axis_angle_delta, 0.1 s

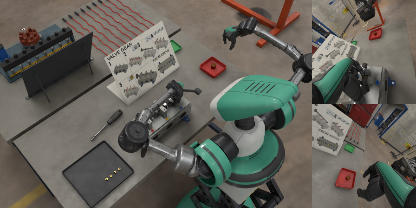R 472 -399 250, 0 0 -100, 97 -25 0, 23, tips 15 21 125, 15 73 125, 6 44 74, -10 40 66, -21 39 59. L 430 -7 154, -1 1 -100, -68 73 1, 1, tips 18 -35 106, 19 -55 108, 7 -45 62, -10 -42 56, -22 -41 51. Base. Camera -263 698 1404, 47 -38 -80, -65 -76 -2

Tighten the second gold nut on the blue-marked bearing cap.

right position: 0.0 0.0 0.0; gripper: 2.3; thumb: 0.0 0.0 0.0; index: 0.0 0.0 0.0; middle: 0.0 0.0 0.0; ring: 0.0 0.0 0.0; little: 0.1 0.0 0.0
left position: 0.1 -0.1 0.1; rotation: -0.02 0.01 -1.00 21.5; gripper: 0.0; thumb: 0.0 -0.5 -0.2; index: 0.1 0.7 -0.4; middle: 0.0 0.0 0.0; ring: -0.1 -0.2 -0.1; little: 0.1 0.0 0.0
base: 0.0 0.0 0.0
